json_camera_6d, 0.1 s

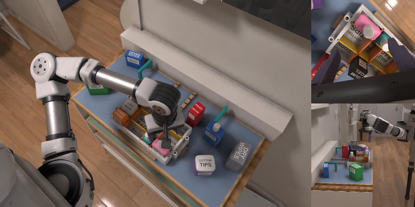R 28 102 773, 2 50 86, -97 23 -11, 81. Base. Camera 908, -3 -51 -86
{"arm": {"position": [0.028, 0.102, 0.773], "rotation": [0.259, 0.831, -0.492, -0.966, 0.234, -0.112], "gripper": 0.081}, "base": [0.000, 0.000, 0.000]}

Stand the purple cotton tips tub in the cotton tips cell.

{"arm": {"position": [0.086, 0.132, 0.770], "rotation": [0.156, 0.849, -0.505, -0.987, 0.150, -0.053], "gripper": 0.081}, "base": [0.000, 0.000, 0.000]}
